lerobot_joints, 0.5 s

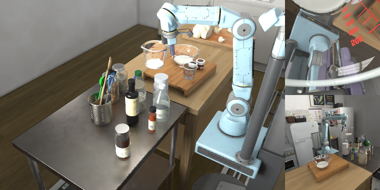R joints -10 4 14 87 -46 121 -63, 400 123 378, -12 -13 -98, 71 -71 1, 13. Torso joints 533. Base. Camera -132 1188 969, 45 -68 -58, -83 -55 0
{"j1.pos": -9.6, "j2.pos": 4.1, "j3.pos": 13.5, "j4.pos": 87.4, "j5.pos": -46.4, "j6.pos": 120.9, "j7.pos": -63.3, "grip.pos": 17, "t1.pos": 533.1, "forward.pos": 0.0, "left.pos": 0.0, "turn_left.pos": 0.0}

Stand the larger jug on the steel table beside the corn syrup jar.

{"j1.pos": -20.8, "j2.pos": 13.4, "j3.pos": 19.9, "j4.pos": 73.6, "j5.pos": -51.6, "j6.pos": 129.1, "j7.pos": -50.0, "grip.pos": 0, "t1.pos": 533.3, "forward.pos": 0.0, "left.pos": 0.0, "turn_left.pos": 0.0}
